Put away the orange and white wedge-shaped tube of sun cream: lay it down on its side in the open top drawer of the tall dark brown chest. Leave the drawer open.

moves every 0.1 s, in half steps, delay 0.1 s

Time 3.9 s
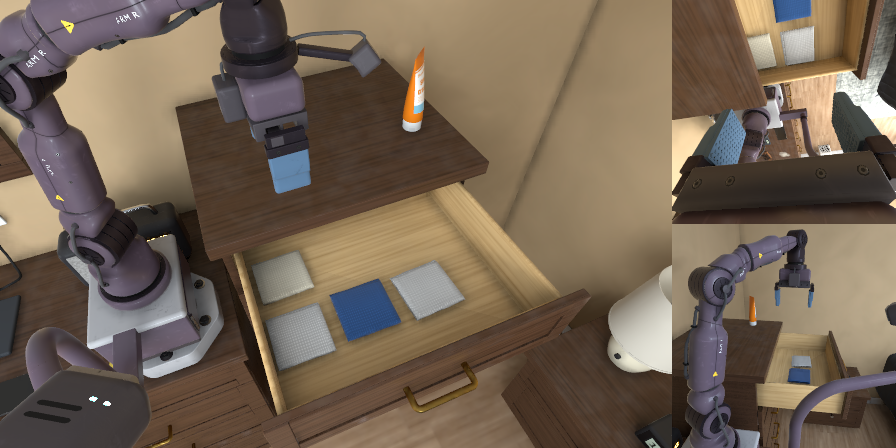C548 R480573343500600500536500407094e411550357

hold
R505504513
R513510534500502498500
R522518561500506492500
R532524583499514484500
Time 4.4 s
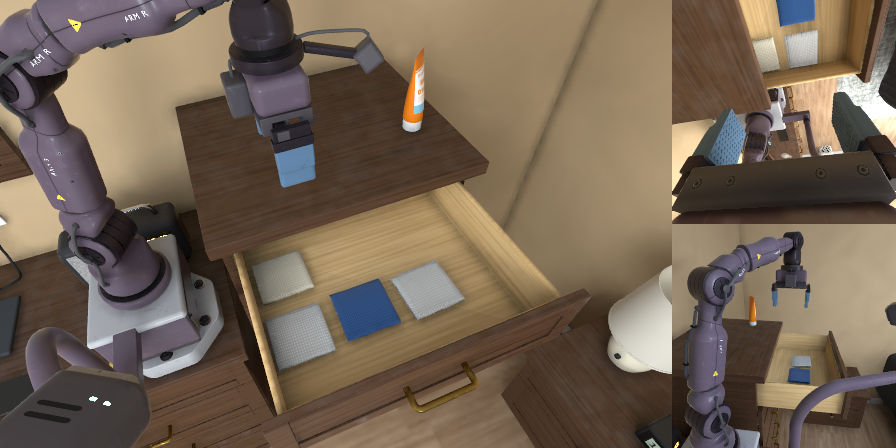C548 R482575348501600500535499406094e411550357

R538526594499520476500
R539526596501522471500
R538526594501524471500
R540526594501526471500
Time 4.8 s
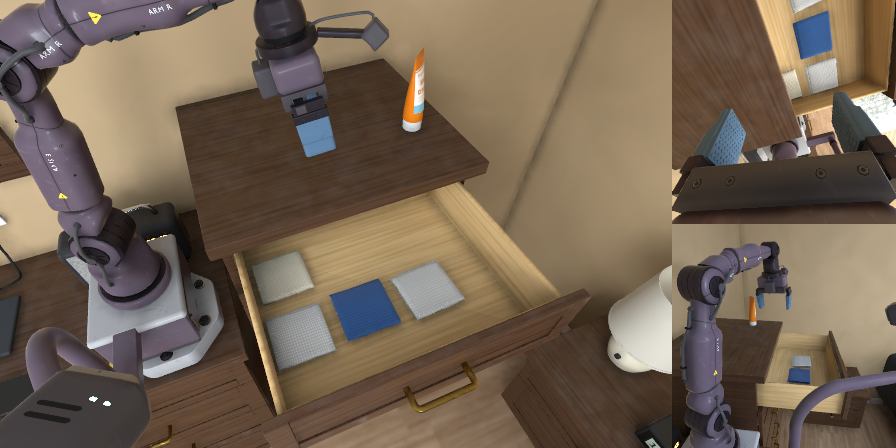C548 R489580368519598498520494402094e408550360

R540528594498526470500
R540528594498524470500
R540526594500524469500
R542528592500524469500
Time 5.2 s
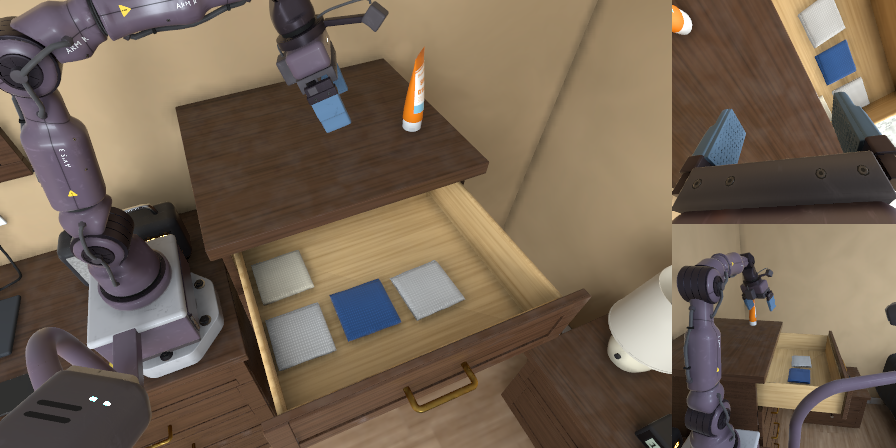C548 R498586388539592492500491400094e409550363

R542528592500524469500
R542528592500526469500
R542528590501526471500
R543528587501524471500
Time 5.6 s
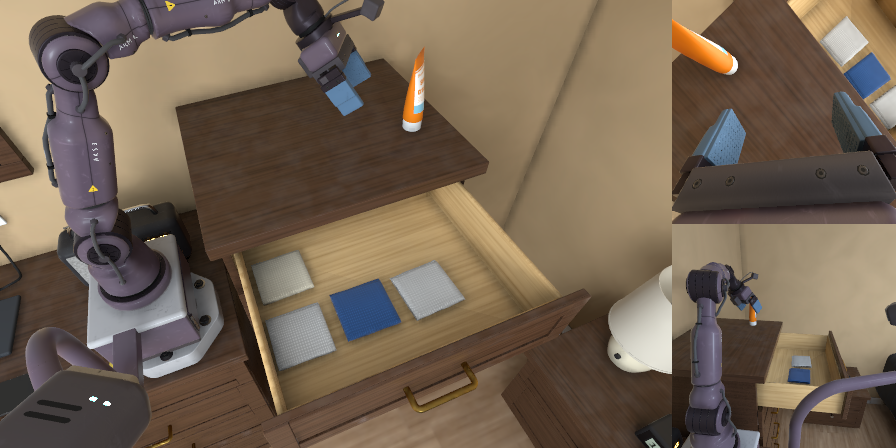C548 R506592409556581483480494402094e418553369

R547532585501522471500
R549534584499520476500
R543532567499514484500
R534528538500508492500
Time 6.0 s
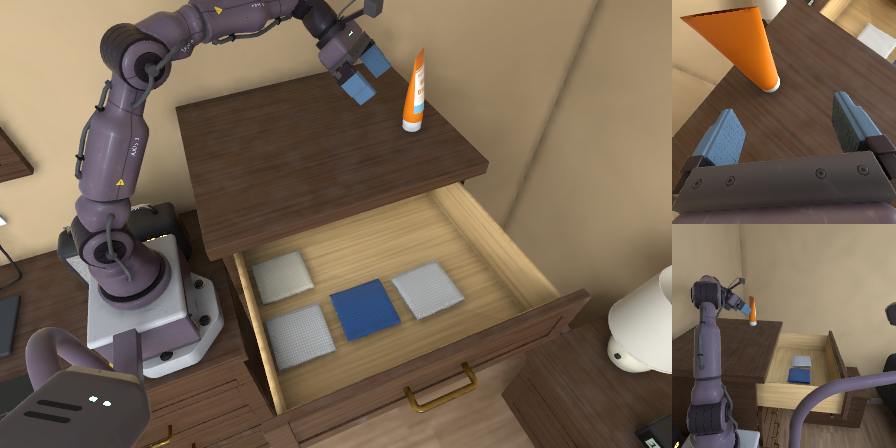C548 R515599427567570474465499406094e430561384

R523518514
R511508504
hold
hold
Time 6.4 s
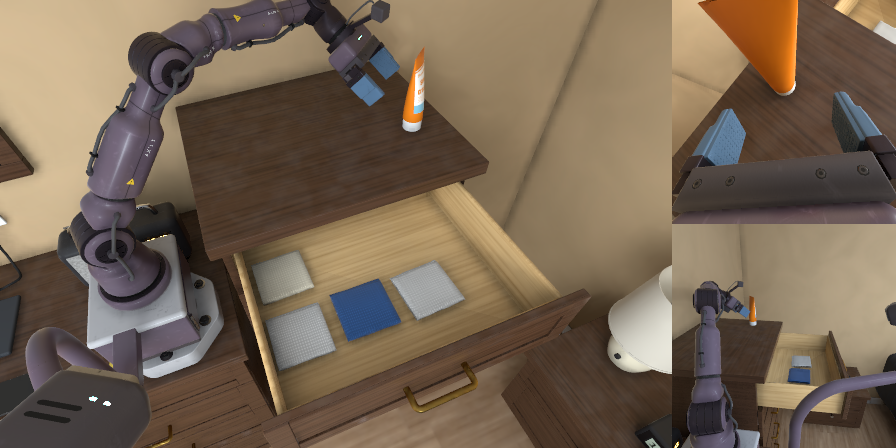C548 R519602431568568473463500407094e434567390

R502500498
R511508494
R522516490
R538524485
R547526481
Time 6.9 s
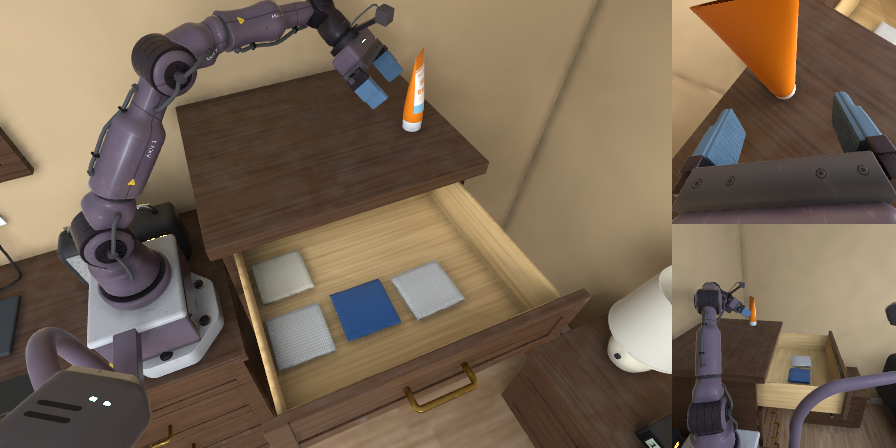C548 R522604430568568473463500407094e436567390

R549526478
R541518482
R528510488
R515504493
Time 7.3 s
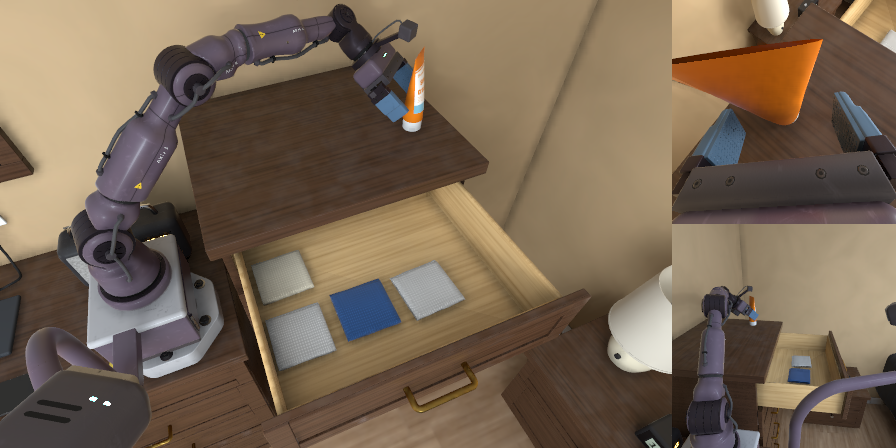C548 R532609426567569473463500407094e442572390

R506502497
hold
hold
R500500500
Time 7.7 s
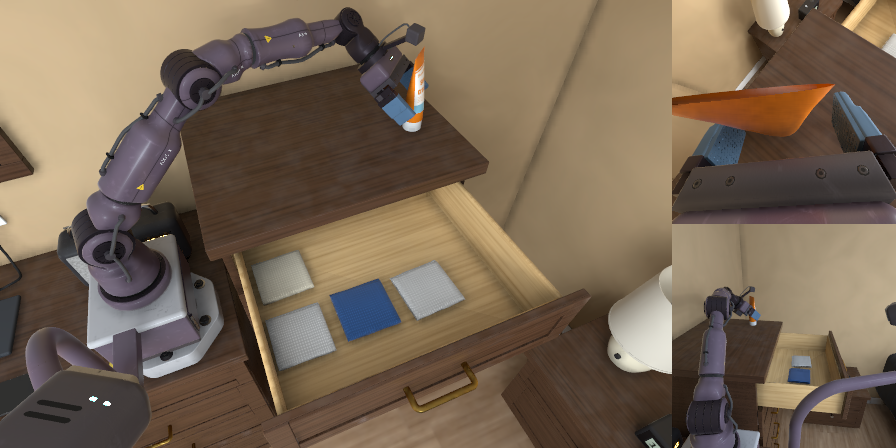C548 R534610425568568473463500407094e443573390

R500500500500500500460
R500500500500500500460
R500500500500500500460
R500500500500500500475
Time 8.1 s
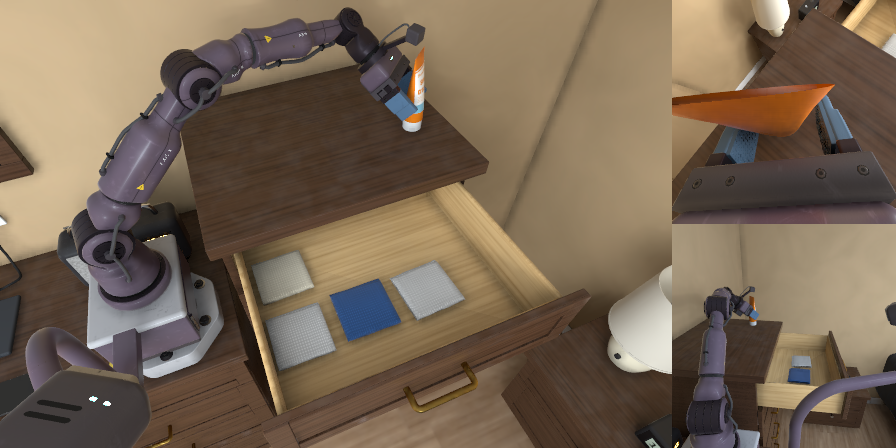C548 R534610425568568473463500407054e443573390

hold
hold
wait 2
R499484496
R495468487
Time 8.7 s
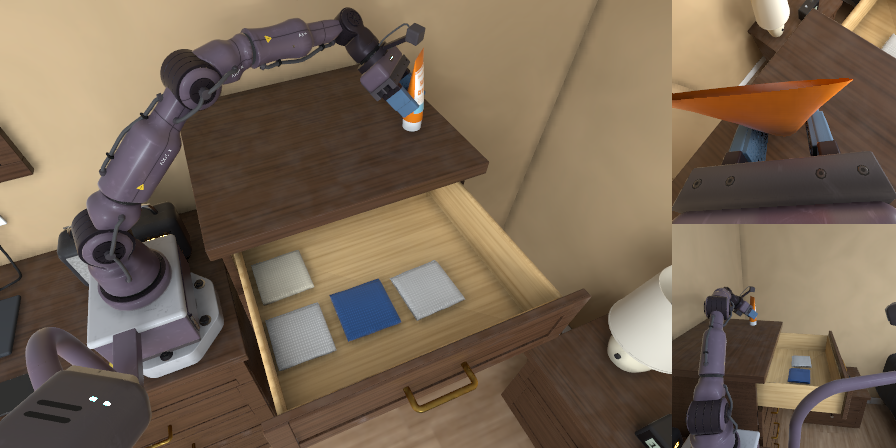C548 R534610425568568473463500407040e443573390

R488454458499498506500
R480452428499494516500
R473460412501492524500
R470476408500490531500
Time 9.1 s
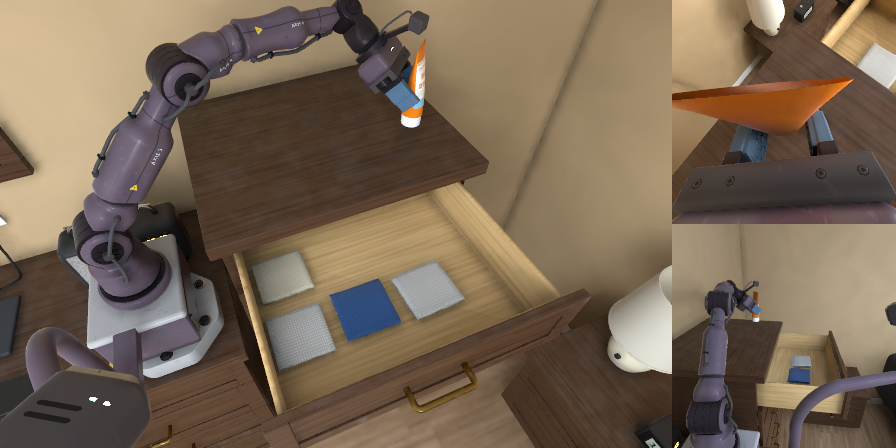C548 R531601416564572474465497406040e440568384

R470488408499490535500
R471494410499490537500
R469496412499488537500
R469498412499488537500
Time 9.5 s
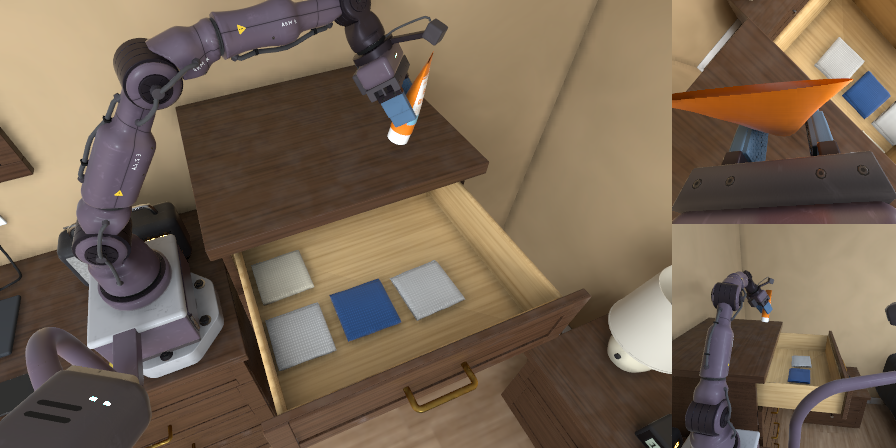C548 R525598397547585477474489404040e437561372

R471500410499488537500
R471502410499490537500e509502460
R471502410499490537500
R471504410499488537500
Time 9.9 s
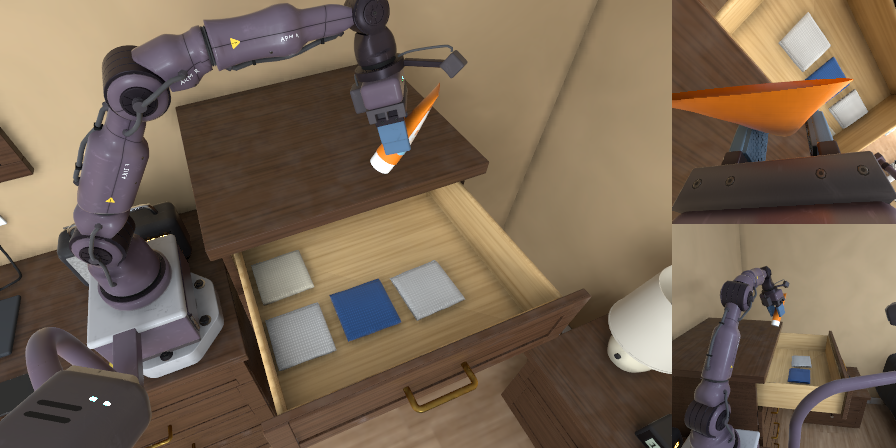C548 R519598377524595480486483403040e437560363

R469508410499488537500
R469512410499490537500
R467514411499490537500
R467520413497488535500
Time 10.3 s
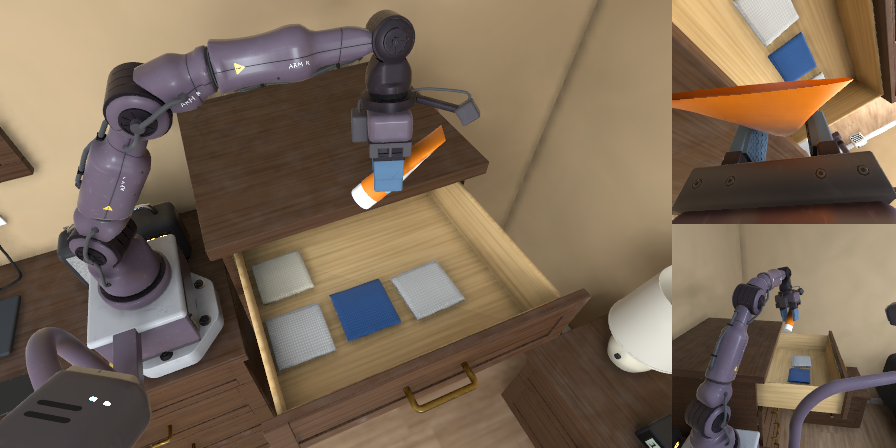C548 R513599358499598480500480402040e440562356

R467526415497488535500
R466534419499488537500
R465544425499490537500
R466554431499490537500
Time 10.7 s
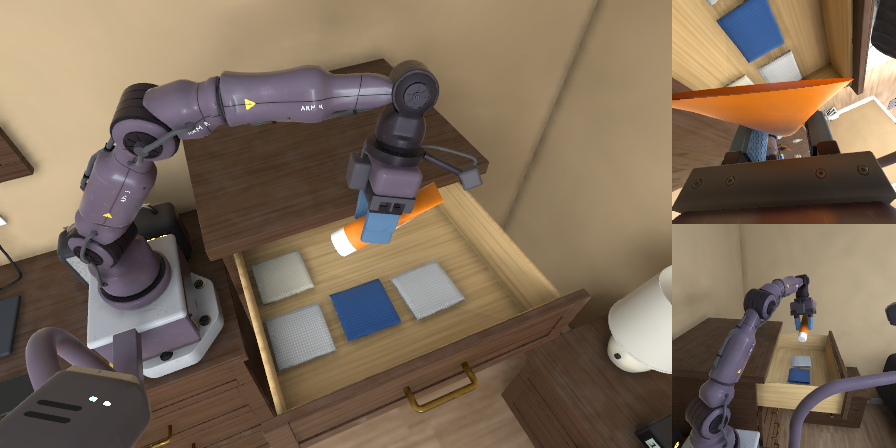C548 R506605339475594477514480403040e443565350

R468562439499488537500
R470570449499488535500
R473580456499488535500
R476588462498490533500
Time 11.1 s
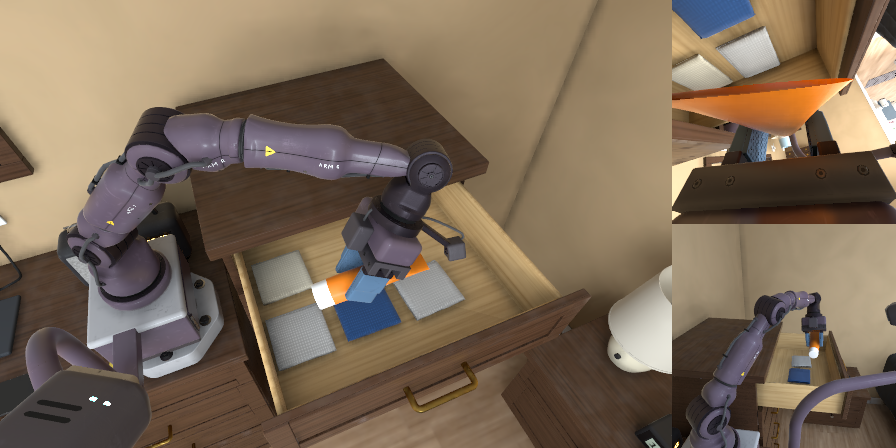C548 R499618326452584473527485405040e448570345

R482594469498492523500e528538476
R487594474499496515500
R495574483
R500550490
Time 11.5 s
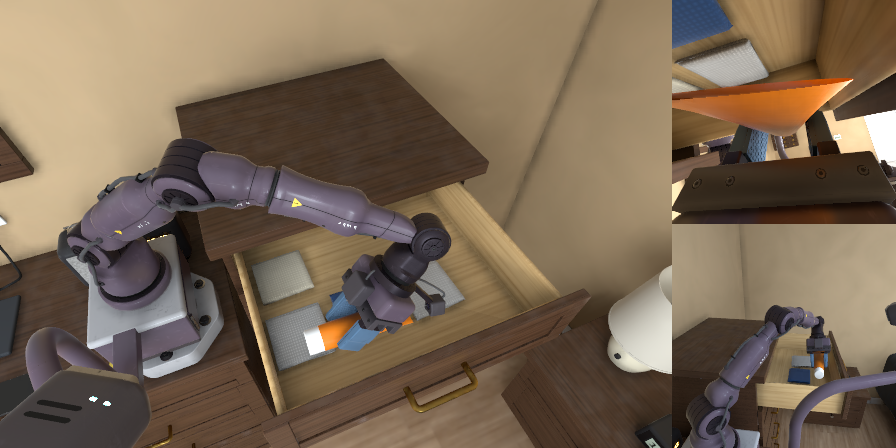C548 R495638318439573469535489407040e454578341

R501524496
hold
hold
R500498500
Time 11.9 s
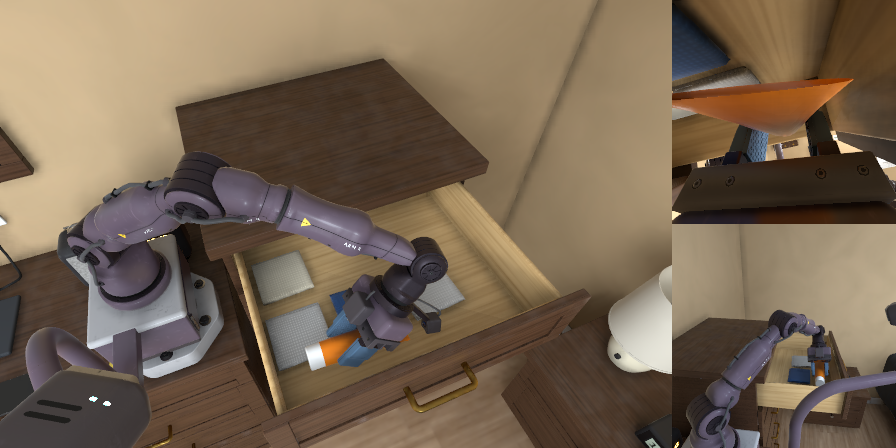C548 R495645317439573469535489407040e456581340

R500500500
R504510497500498502500
R507522497500494502500
R511534496499492504500
R511540494499490504500
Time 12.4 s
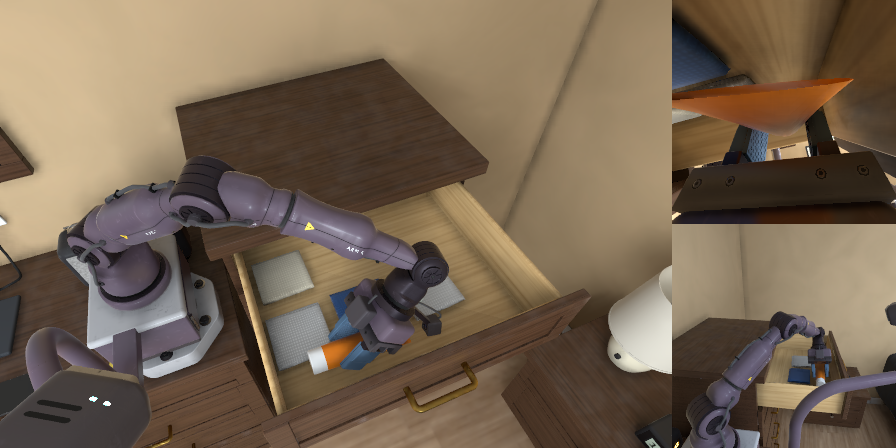C548 R496648316439572467538490408040e457583340

R509538494
R506530497
R504520499
R502512500
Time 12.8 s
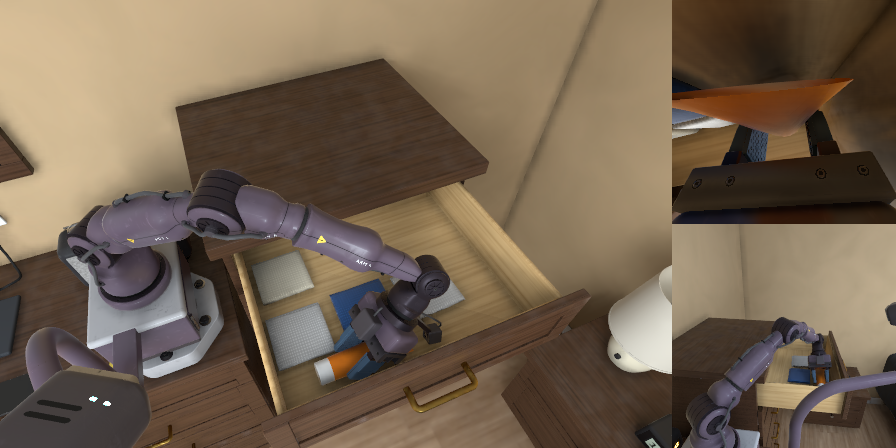C548 R498656316439571464541490409040e460588340

hold
hold
hold
R500500500498500500514
hold
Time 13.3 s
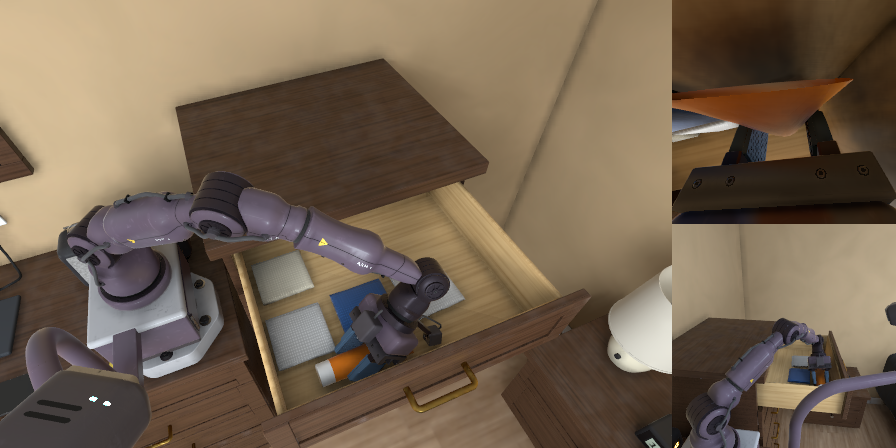C548 R498657316439571464541490409040e461589340

hold
hold
R498492500
R498478502
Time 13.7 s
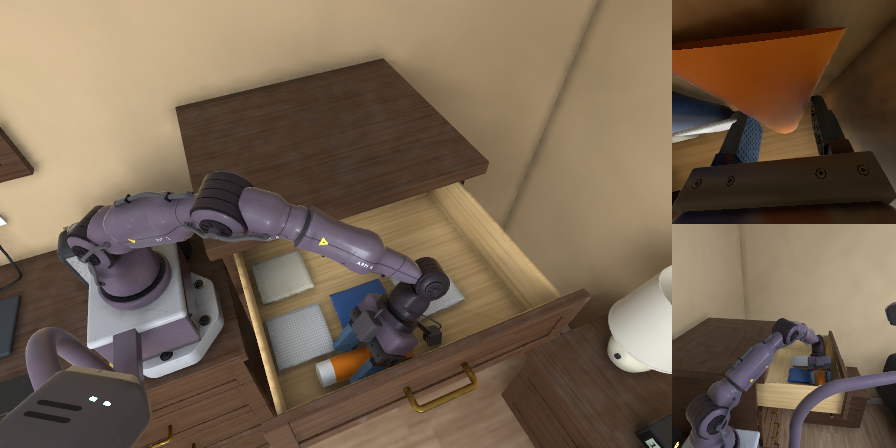C548 R498657316439570464541489409054e461589340

R499456506502500498500
R498430511505500495500
R496414513506500491500
R497408515509500484500
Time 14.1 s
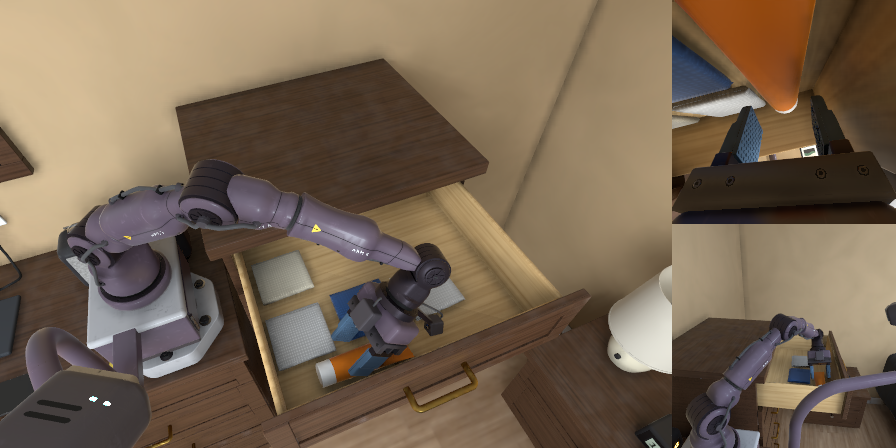C548 R498648317440572465541490409054e458583341

R499408516511500482500
R499410515509500482500
R498424511508500486500
R499444506505500493500
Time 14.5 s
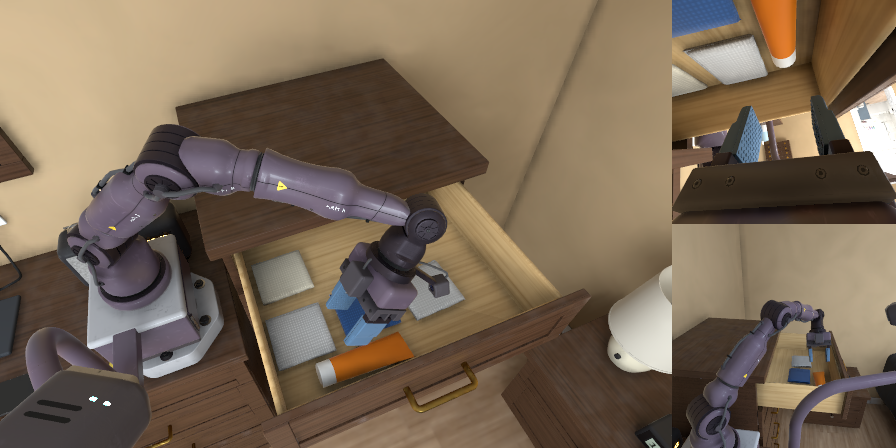C548 R497628320450581470540491409054e448572343

R501466504502500498500
hold
R500498500
hold
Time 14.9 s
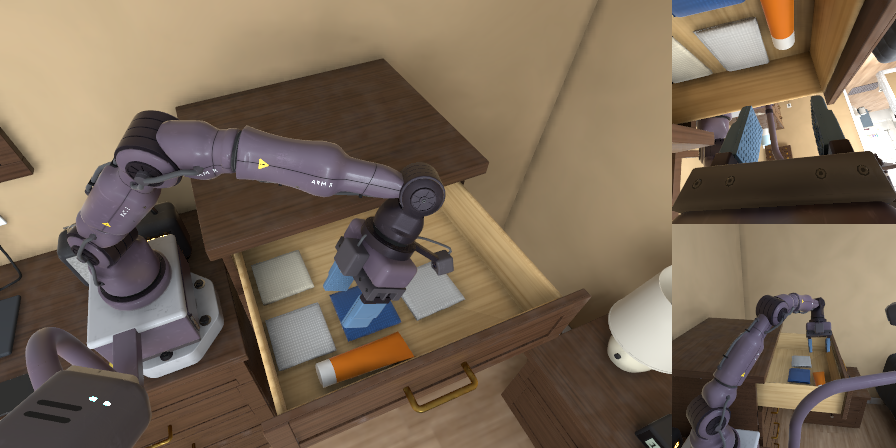C548 R497620321453584472540492409054e446569343

hold
hold
hold
hold
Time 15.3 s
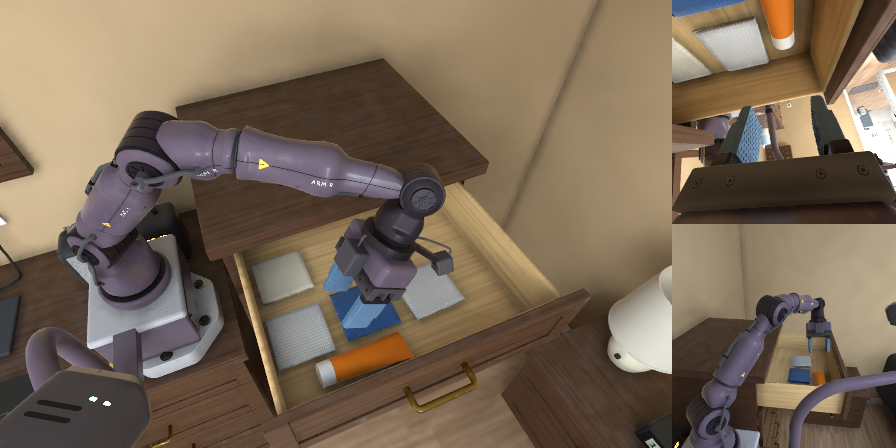C548 R497620321453584472540492409054e446569343

hold
hold
hold
hold
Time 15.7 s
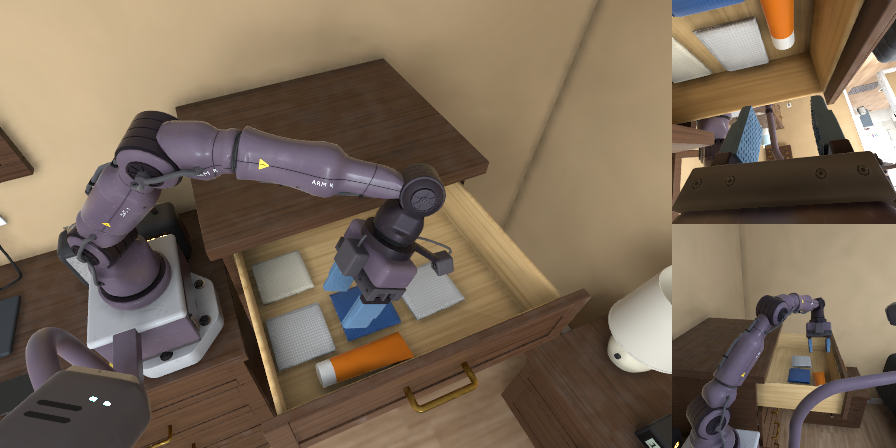C548 R497620321453584472540492409054e446569343

done
